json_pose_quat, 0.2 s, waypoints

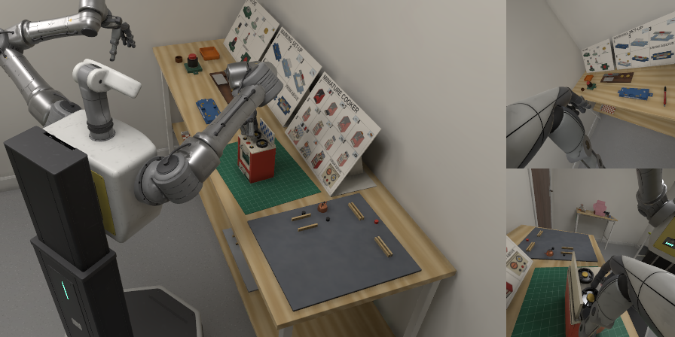R 607 -118 146, 17 -30 -94, -87 -49 0, 26, tips 15 21 122, 17 79 124, 7 48 72, -11 44 65. L 465 381 378, 0 0 -100, -95 -32 0, 104, tips 9 10 133, 25 -112 135, 6 -113 135, -11 -113 131. Base. Camera -575 -926 1148, 64 44 -63, 59 -81 3
{"right": {"position": [0.607, -0.118, 0.146], "rotation": [0.089, 0.849, -0.498, 0.151], "gripper": 0.026, "thumb": [0.015, 0.021, 0.122], "index": [0.017, 0.079, 0.124], "middle": [0.007, 0.048, 0.072], "ring": [-0.011, 0.044, 0.065]}, "left": {"position": [0.465, 0.381, 0.378], "rotation": [0.000, 0.811, -0.585, 0.000], "gripper": 0.104, "thumb": [0.009, 0.010, 0.133], "index": [0.025, -0.112, 0.135], "middle": [0.006, -0.113, 0.135], "ring": [-0.011, -0.113, 0.131]}, "base": [0.000, 0.000, 0.000]}

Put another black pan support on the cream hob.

{"right": {"gripper": 0.031, "thumb": [0.014, 0.018, 0.122], "index": [0.016, 0.082, 0.124], "middle": [0.007, 0.048, 0.073]}}
